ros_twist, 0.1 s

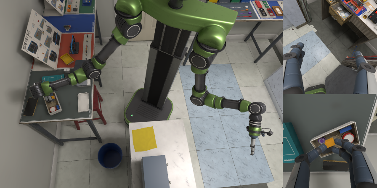R 522 -612 85, 0 0 -100, 82 58 0, 14, tips 0 -16 144, 12 19 147, -12 11 144. L 253 738 247, 20 61 -77, 97 -23 7, 126, tips 0 75 145, 12 -74 147, -12 -74 147. Base. Camera 814 162 1332, -44 -15 -89, -44 90 6

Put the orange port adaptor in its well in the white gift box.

right_twist: {linear: {x: 0.002, y: -0.002, z: -0.015}, angular: {x: 0.00, y: 0.00, z: 0.00}}
right_gripper: {position: 0.001}
right_thumb: {thumb_x: 0.000, thumb_y: 0.000, thumb_z: 0.000}
right_index: {index_x: 0.000, index_y: 0.000, index_z: 0.000}
right_middle: {middle_x: 0.000, middle_y: 0.000, middle_z: 0.000}
left_twist: {linear: {x: 0.000, y: 0.000, z: 0.000}, angular: {x: 0.00, y: 0.00, z: 0.00}}
left_gripper: {position: 0.126}
left_thumb: {thumb_x: 0.000, thumb_y: 0.000, thumb_z: 0.000}
left_index: {index_x: 0.000, index_y: 0.000, index_z: 0.000}
left_middle: {middle_x: 0.000, middle_y: 0.000, middle_z: 0.000}
cmd_vel: {linear: {x: 0.000, y: 0.000}, angular: {z: 0.00}}
